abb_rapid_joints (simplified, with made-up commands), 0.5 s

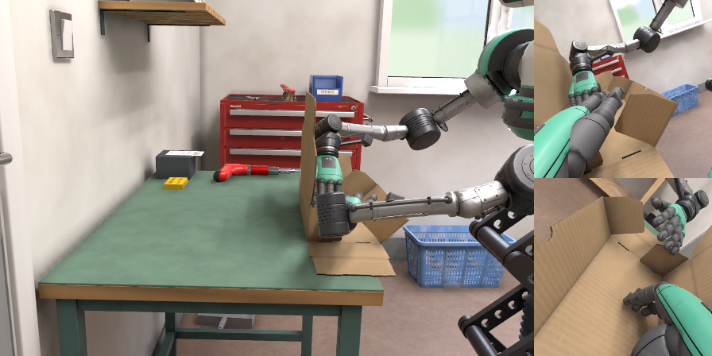R joints 53 21 -47 75 75 -75 -58, 526 -21 795, 2 2 -100, -1 100 2, 96, tips 15 -10 122, 21 106 124, 4 107 125, -13 107 122, -28 105 102. L joints 48 30 -26 49 105 -105 -82, 478 205 809, -37 -47 -80, -6 87 -49, 30, tips 56 -104 74, 27 -143 97, 4 -153 102, -18 -145 97, -39 -123 86. Torso joints 234. Base. Camera 624 1189 1152, 5 -97 -22, -100 -6 2
T_ROB_R: MoveAbsJ [52.9,20.6,-47.3,75.5,75.3,-74.5,-57.9], v10, fine, tool0;
T_ROB_R: g_MoveTo 96.0;
T_ROB_R: Set_thumb [15.1,-10.0,122.5];
T_ROB_R: Set_index [21.3,105.9,124.1];
T_ROB_R: Set_middle [3.9,106.7,125.0];
T_ROB_R: Set_ring [-12.9,106.8,121.9];
T_ROB_R: Set_little [-28.4,104.5,102.1];
T_ROB_L: MoveAbsJ [48.1,29.6,-25.6,48.9,105.5,-104.7,-81.5], v10, fine, tool0;
T_ROB_L: g_MoveTo 29.6;
T_ROB_L: Set_thumb [55.7,-103.7,73.9];
T_ROB_L: Set_index [27.2,-143.1,97.2];
T_ROB_L: Set_middle [4.0,-153.4,102.3];
T_ROB_L: Set_ring [-17.9,-145.0,97.1];
T_ROB_L: Set_little [-39.3,-122.7,85.7];
Set_torso [233.9];
Set_base [0.0,0.0,0.0];

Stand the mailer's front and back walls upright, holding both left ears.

T_ROB_R: MoveAbsJ [53.2,20.4,-47.3,74.9,75.6,-75.1,-58.1], v20, fine, tool0;
T_ROB_R: Set_thumb [16.1,-7.9,123.5];
T_ROB_R: Set_index [21.3,105.8,124.2];
T_ROB_R: Set_middle [4.6,106.3,125.4];
T_ROB_R: Set_little [-28.4,104.8,102.5];
T_ROB_L: MoveAbsJ [49.3,28.8,-26.5,45.9,104.5,-104.8,-80.5], v30, fine, tool0;
T_ROB_L: g_MoveTo 29.4;
T_ROB_L: Set_thumb [55.7,-103.7,73.8];
T_ROB_L: Set_index [27.6,-143.7,96.6];
T_ROB_L: Set_middle [3.8,-153.1,102.2];
T_ROB_L: Set_ring [-17.2,-144.6,97.3];
T_ROB_L: Set_little [-47.5,-116.6,90.0];
